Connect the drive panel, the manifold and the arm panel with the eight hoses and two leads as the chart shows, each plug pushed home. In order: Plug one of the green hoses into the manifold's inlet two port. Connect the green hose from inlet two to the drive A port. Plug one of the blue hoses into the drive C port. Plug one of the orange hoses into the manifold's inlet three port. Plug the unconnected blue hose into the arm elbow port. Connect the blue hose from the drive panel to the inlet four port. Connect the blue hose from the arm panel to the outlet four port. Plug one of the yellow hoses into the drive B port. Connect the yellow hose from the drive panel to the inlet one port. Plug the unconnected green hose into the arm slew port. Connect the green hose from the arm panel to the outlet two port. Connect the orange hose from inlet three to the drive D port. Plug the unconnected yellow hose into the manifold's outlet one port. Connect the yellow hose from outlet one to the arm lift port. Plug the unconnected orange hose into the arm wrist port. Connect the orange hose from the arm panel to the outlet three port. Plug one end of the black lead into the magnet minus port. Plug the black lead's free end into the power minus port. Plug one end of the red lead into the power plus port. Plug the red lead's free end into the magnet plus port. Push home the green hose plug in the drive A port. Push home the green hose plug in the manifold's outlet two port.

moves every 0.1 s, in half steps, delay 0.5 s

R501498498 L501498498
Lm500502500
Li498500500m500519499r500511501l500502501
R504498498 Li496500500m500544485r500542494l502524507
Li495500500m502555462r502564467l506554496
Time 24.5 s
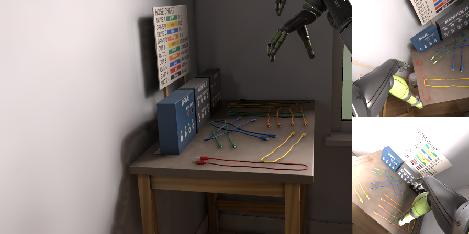C515 R610508664499600500401499513096t515488623i521606624m504606625r487607622l472604602e666518697 L582538577500600500599500487096t515512623i521394624m504394625r487393622l472396602e616535512

L504498498m502542456r503552448l507561468
Li498500500m502518468r502524456l504538454
Ll502512463
Lm500501494r500500495l500500483
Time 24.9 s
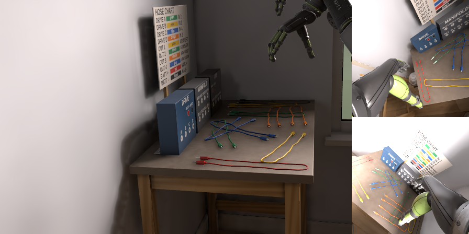C515 R610508664499600500401499513096t515488623i521606624m504606625r487607622l472604602e666518697 L582538576500600500599500487096t515512623i520394624m504406625r487400622l472398603e616534512

Lm500500496r500499495l501500494
L501498498r500499496
L499500502501500503500
L494504506501500505500
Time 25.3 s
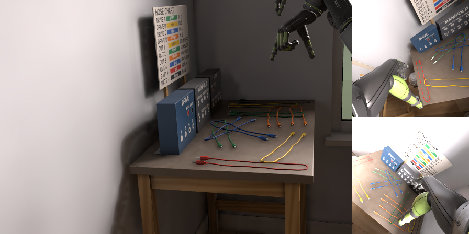C515 R610508664499600500401499513096t515488623i521606624m504606625r487607622l472604602e666518697 L582538576500600500599500487072t515512623i516396624m506456579r490461572l478462570e616534512

L488506512502500508500
L483508518504500514500e500500500
L480512523504500516500e499504497
L478514526505502519500e498504499
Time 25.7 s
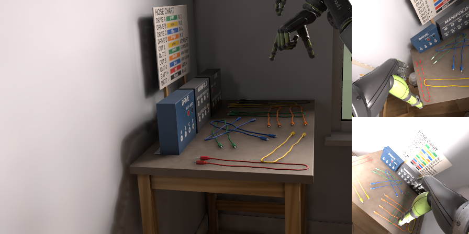C515 R610508664499600500401499513096t515488623i521606624m504606625r487607622l472604602e666518697 L582538576499600500599501487072t515512623i516395624m506456575r490460567l479461559e616534512

L476518532506504522500e498506499
L475520539505506526500e498508499
L476524544505510526500e496512500
L480528549506516529500e497512498
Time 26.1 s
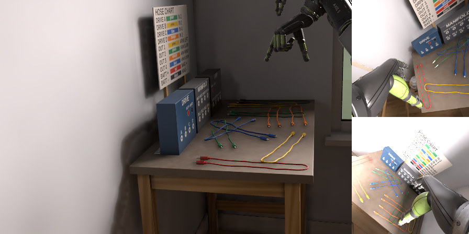C515 R610508664499600500401499513096t515488623i521606624m504606625r487607622l472604602e666518697 L578540580492600502599509488072t515512623i516395624m506456575r490460567l479461559e616535512

L486532555508520530500e498512496
L494538561506526529500e497512498
L505540566506532529500e496514495
L513534564505536531500e497514494
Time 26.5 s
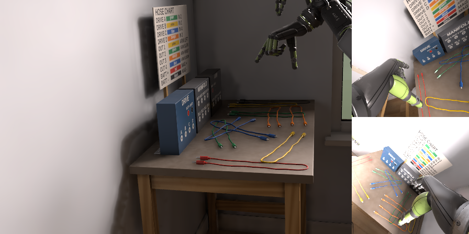C515 R610508664499600500401499513096t515488623i521606624m504606625r487607622l472604602e666518697 L572544588475597506595526485072t515512623i516394624m506456575r490460567l479461559e616536512

L514508555503540534500e503504488
L510474543501544542500e509490480
L510448534497544549500e513484475
L515442530492546553500e513482478
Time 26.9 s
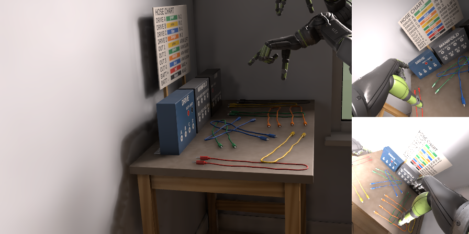C515 R610508664499600500401499513096t515488623i521606624m504606625r487607622l472604602e666518697 L568552602456589515584546470072t515512623i516394624m506456575r490460567l479461559e615539512

L523448528489546554500e515482474
L535460523485548554500e516482477
L545472518479550555500e517482475
L555482514472552560500e518482478
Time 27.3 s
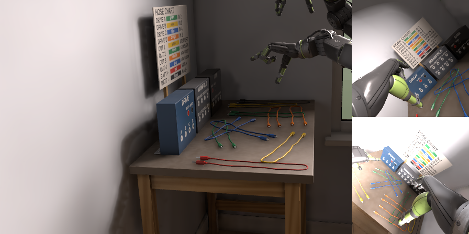C515 R610508664499600500401499513096t515488623i521606624m504606625r487607622l472604602e666518697 L570551614440574531555566449072t515512623i516394624m506456575r490460567l479461559e615539510

L566492511465552567500e517482480
L576502505459554578500e517480482
L580514498455556585500
L577530487454558586500
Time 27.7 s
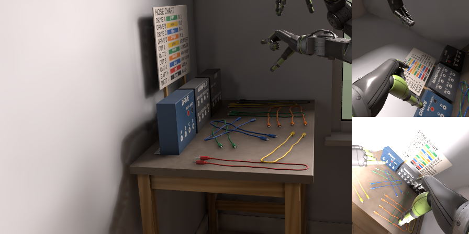C515 R610508664499600500401499513096t515488623i521606624m504606625r487607622l472604602e666518697 L575541621429551548504571430072t515512623i515394624m506456575r490460567l479461559e619535505

L570544476452558585500e518482485
L559556463449558582500e518484485
L547566449446556580500e522480487
L533568436445556574500
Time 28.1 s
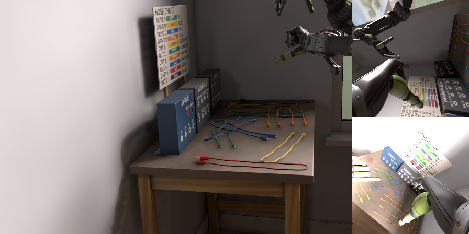C515 R610508664499600500401499513096t515488623i521606624m504606625r487607622l472604602e666518697 L590540624430529565444534424072t515512623i515394624m506456575r490460567l479461559e622530501

L520568423443554569500
L507566414442552563500
L498560406439550557500
L488550398438548549500
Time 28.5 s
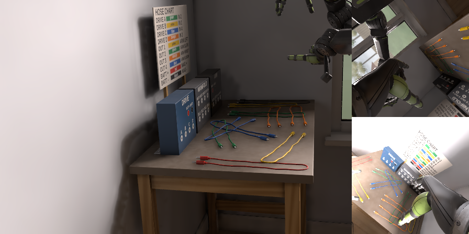C515 R610508664499600500401499513096t515488623i521606624m504606625r487607622l472604602e666518697 L605551619448518584417464457072t515512623i515394624m506456575r490460567l479461559e627526497

L481538394439544545500
L476528391440540539500e517488491
L474516391440534532500e514490492
L472506393442528528500e516490493
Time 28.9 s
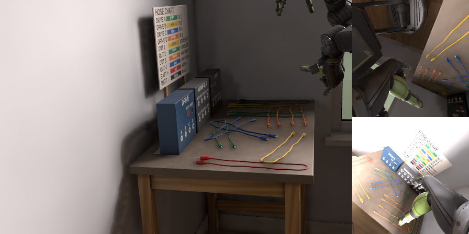C515 R610508664499600500401499513096t515488623i521606624m504606625r487607622l472604602e666518697 L609567601471535589442420513072t515512623i515394624m506456575r490460567l479461559e632522494

L474496399445524523500e516488493
L478488403446522517500e514488496
L482480413450518514500e514490496
L485478419453512512500e512492495
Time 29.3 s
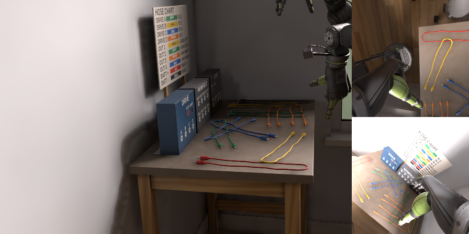C515 R610508664499600500401499513096t515488623i521606624m504606625r487607622l472604602e666518697 L605576577482566573480425563072t515512623i515394624m506456575r490460567l479461559e636519491

L489474428459508511500e511492497
L491474437464508506500e509494496
L495476446469506505500
L496478456474502505500
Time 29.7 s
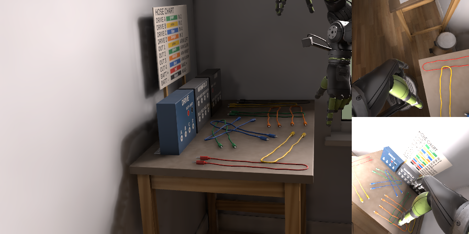C515 R610508664499600500401499513096t515488623i521606624m504606625r487607622l472604602e666518697 L599576554482588544503456590072t515512623i515394624m506456575r490460567l479461559e640517488

L499480467479502504500
L501484475483502501500
L501488482488500500500
L501492491
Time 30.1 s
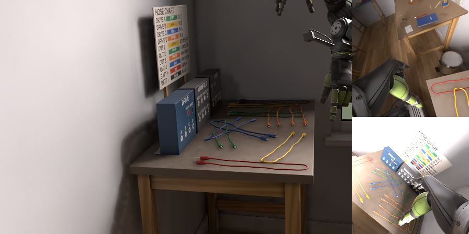C515 R610508664499600500401499513096t515488623i521606624m504606625r487607622l472604602e666518697 L597571538478596518512484598072t515512623i515394624m506456575r490460567l479461559e643516487

hold
hold
hold
hold
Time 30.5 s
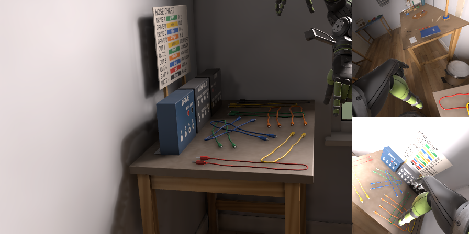C515 R610508664499600500401499513096t515488623i521606624m504606625r487607622l472604602e666518697 L596568530477597504513499599072t515512623i515394624m506456575r490460567l479461559e644514487

L503498499
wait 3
Rm500497500 L501498498499500502500
Ri498500500m500480498r500487501l500497502
Ri496500500m501453483r500460494l502476507 L502498501
Ri495500500m502444459r502439468l506444494 L502498501
Rm502460454r503449451l507439465
Ri498500500m501484467r502475453l504462454
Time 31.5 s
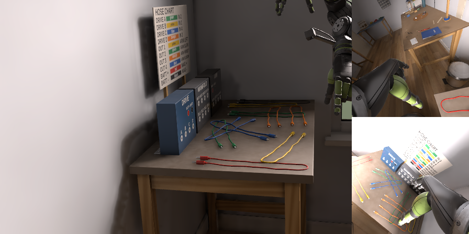C515 R610508664499600500401499513096t515488623i521606624m504606625r487607622l472604602e666518697 L596567529476597503513500599072t515512623i515394624m506456575r490460567l479461559e645514487

Rr501495474l501490464
Rm500500496l500500488
Rt500502501i500498501r500500497l501501495
R499506490t500512501i500489501
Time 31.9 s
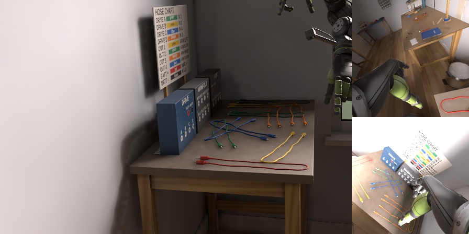C515 R610508664499600500401499513075t515488623i517605624m505551597r488552604l476561605e666518697 L596567530476597503513500599072t515512623i515394624m506456575r490460567l479461559e645514487

R494520478497500501500e509500505
R488540461t500513501i499487498e516498509
R484558444495500501500i499487488e518498508
R478572431492500502500t500503498i501485483e504504505
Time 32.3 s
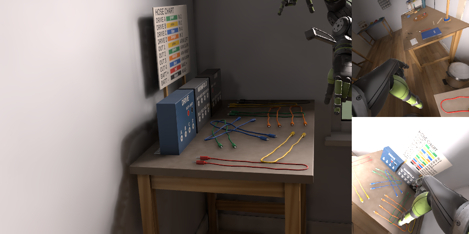C515 R610508664499600500401499513072t515488623i516605624m506543575r490540567l478538562e666518697 L596567530476597503513500599072t515512623i515394624m506456575r490460567l479461559e645514487

R478578424492500502500t500506493i501489486e486512501
R477580421493500500500t500510485i501490493
R476582423491500499500t500511483i501490498
R476580423490500501500t501510488i501494500
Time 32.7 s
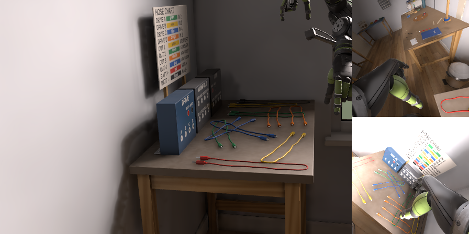C515 R608515657499600499401499513050t515502625i515590624m506544575r490540566l479539560e668518698 L596567530476597503513500599072t515512623i515394624m506456575r490460567l479461559e645514487

R476580423492500502500t501510495i501495500
R476580423492500502500t501510498
R477580421492500502500t500501499i501495498m500500499l500500499
R479580422492500502500t500495500i500499500
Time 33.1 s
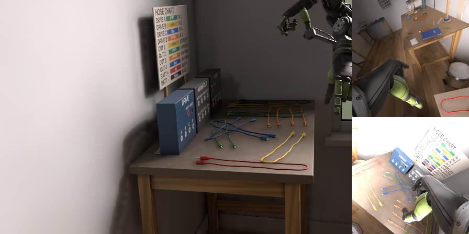C515 R603532641499600493401500513032t516512615i516574608m506544575r490540566l479539560e665520698 L596567530476597503513500599072t515512623i515394624m506456575r490460567l479461559e645514487

R478580424492500502500t500502500
R478580424492500502500t500503500m500500501
R478580424493500500500
R478578427493500500500t501502500i500499500
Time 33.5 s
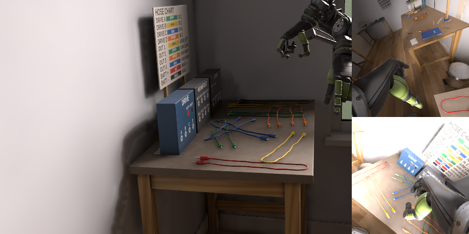C515 R597550624498599487401500513017t517524606i518567608m506544575r490540566l479539560e656524694 L596567529476597503513500599072t515512623i515394624m506456575r490460567l479461559e645514487

R478574431492500502500t501506498i501494497m500500498r500501498l500500499
R484558444492500502500t501502500i500501500m500500499r500501500l501500500
R491538464t500501500
R497518482m500500501r500500501
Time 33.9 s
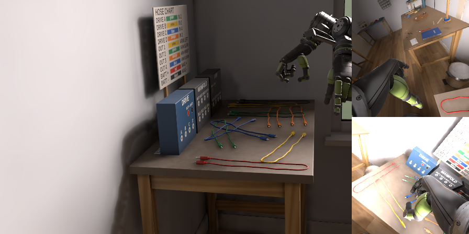C515 R592568606497598482401500513016t517524606i518566608m506544574r490540566l478539559e645529686 L596567529476597503513500599072t515512623i515394624m506456575r490460567l479461559e645514487

R500506496
hold
R501498503
hold
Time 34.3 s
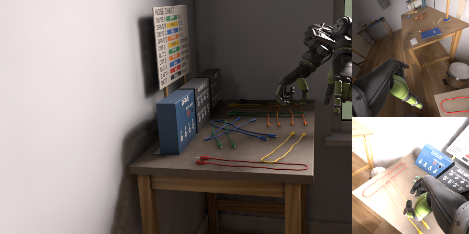C515 R587583592497597477401501513011t518528606i518565607m506543573r490540565l479539559e635536676 L596567529476597503513500599072t515512623i515394624m506456575r490460567l479461559e645514487

hold
hold
R503494502
hold
hold
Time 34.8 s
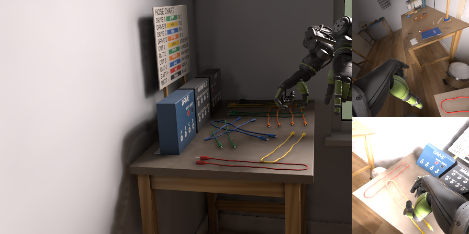C515 R586584591497597476401500513013t517527606i518567608m506543574r490540566l479539559e633537673 L596567529476597503513500599072t515512623i515394624m506456575r490460567l479461559e645514487

hold
B501500499
B508500496
B518500492
B530499487
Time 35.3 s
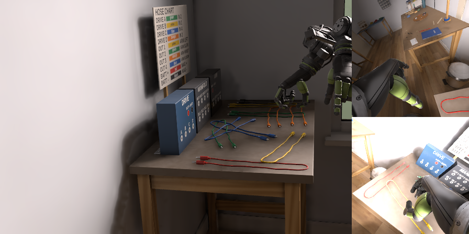C515 R587584591497597476401500513013t517527606i518567608m506543574r490540566l479539559e634537673 L596567529476597503513500599072t515512623i515394624m506456575r490460567l479461559e645514487

B540499481
B547498477
B553498475
B556498474
B557498473
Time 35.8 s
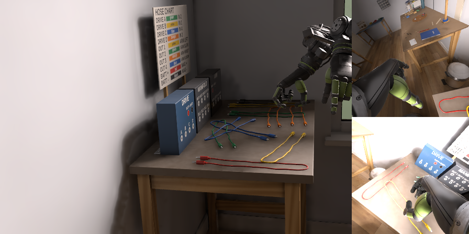C515 R584583593496597477401499514013t517527606i518567608m506543574r490540566l479539559e631537675 L593566531475597503514500599072t515512623i515394624m506456575r490460567l479461559e640514488

B555498474
B552498476
B545499479
R506496501 B537499483
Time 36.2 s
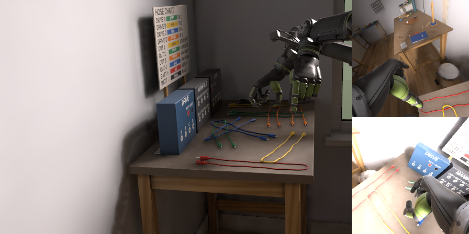C515 R565584604495597477402500521013t517527606i518567608m506543574r490540566l479539559e618537683 L569567542476597505520500598072t515512623i515394624m506456575r490460567l479461559e614514496

B526499488
B515500493
hold
hold
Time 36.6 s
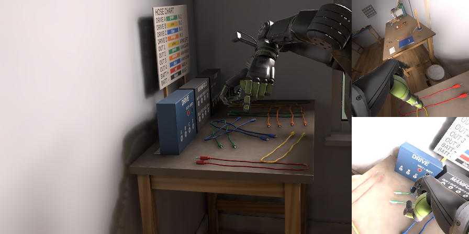C515 R542584619494597477404500528013t517527606i518567608m506543574r490540566l479539559e602537694 L542567557477597507528500596072t515512623i515394624m506456575r490460567l479461559e584514507

hold
hold
hold
hold
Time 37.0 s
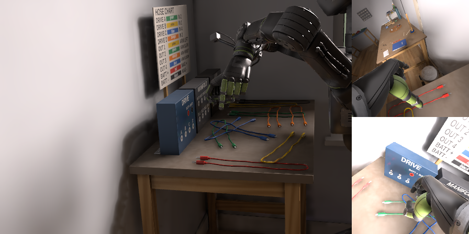C515 R532584628493597477405500532013t517527606i518567608m506543574r490540566l479539559e594537700 L529567566477597507532500595072t515512623i515394624m506456575r490460567l479461559e569514514

hold
hold
hold
hold
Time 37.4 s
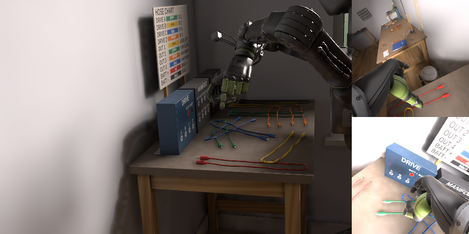C515 R532584627492597478405500532013t517527606i518567608m506543574r490540566l479539559e594537700 L530567565477597508532500595072t515512623i515394624m506456575r490460567l479461559e569514514

R500510500500494500500
R498526496503488499500
R495548492503478499500
R493564489503470499500
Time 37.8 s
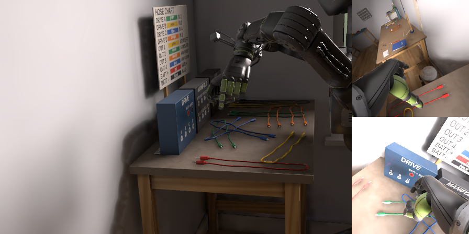C515 R532584628493597478405500532013t517527606i518567608m506543574r490540566l479539559e594537700 L529567565477597508532500595072t515512623i515394624m506456575r490460567l479461559e569514514

R493572489504468500500
R494570487504468500500
R494554490502474501500
R497534494502484501500
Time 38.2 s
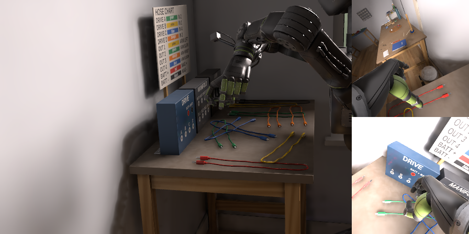C515 R532587627494597478404500528013t517527606i518567608m506543574r490540566l479539559e594539700 L529567565477597508532500595072t515512623i515394624m506456575r490460567l479461559e569514514

R501514498502492501500
hold
hold
R502498501
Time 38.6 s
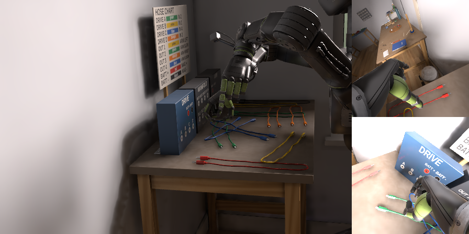C515 R530602625499598480400500505013t517527606i518567608m506543574r490540566l479539559e591548701 L529567565477597508532500595072t515512623i515394624m506456575r490460567l479461559e569514514

hold
hold
R500508488500496500500
R496520475500492500500
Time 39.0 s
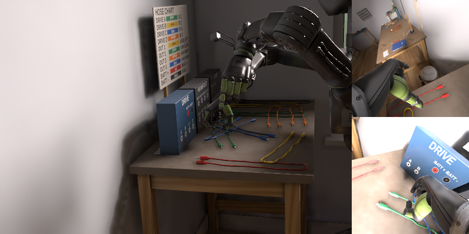C515 R529607624501598482400500497013t517527606i518567608m506543574r490540566l479539559e591551701 L529567565477597508532500595072t515512623i515394624m506456575r490460567l479461559e569514514

R492532463500488500500
R489538456497484501500
R493538465497488501500
R499532483499494502500
R503524495
R503516499
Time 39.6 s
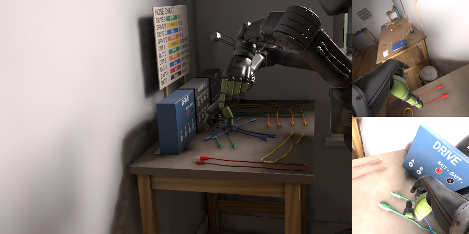C515 R528609621501598482400500494013t517527606i518567608m506543574r490540566l479539559e589552699 L529567565477597508532500595072t515512623i515394624m506456575r490460567l479461559e569514514

R502506501500500500500
R502500501
hold
hold
